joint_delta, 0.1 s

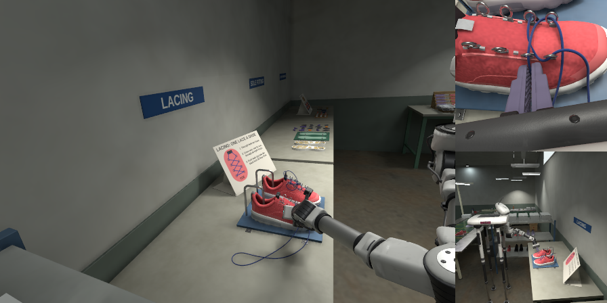R joints -78 80 108 122 73 33 -124, 671 -71 84, 27 -77 -58, -96 -21 -17, 4. Torso joints 676. Base. Camera 564 745 639, 40 -86 -32, -92 -39 -9

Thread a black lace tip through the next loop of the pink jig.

R504501501499502498497496 B500500500
